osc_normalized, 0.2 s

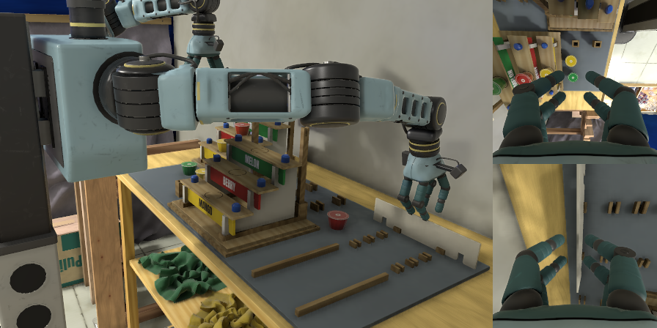R 660 -336 92, 21 -3 -98, -98 1 -21, 27, tips 19 -22 132, 19 21 131, -19 21 131, -19 -21 131. L 401 210 299, 0 0 -100, -100 0 0, 29, tips 18 23 131, 19 -23 131, -19 -22 131, -19 22 131. Base. Camera -164 -862 477, 53 79 -31, 84 -55 3

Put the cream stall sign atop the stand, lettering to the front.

[0.000, 0.000, 0.000, 0.000, 0.000, 0.000, 0.51, 0.000, 0.000, 0.000, 0.000, 0.000, 0.000, 0.000, 0.000, 0.000, 0.000, 0.000, 0.000, 0.000, -0.005, 0.004, 0.000, 0.000, 0.000, 0.48, 0.000, 0.000, 0.000, 0.000, 0.000, 0.000, 0.000, 0.000, 0.000, 0.000, 0.000, 0.000, 0.000, 0.000, 0.000]
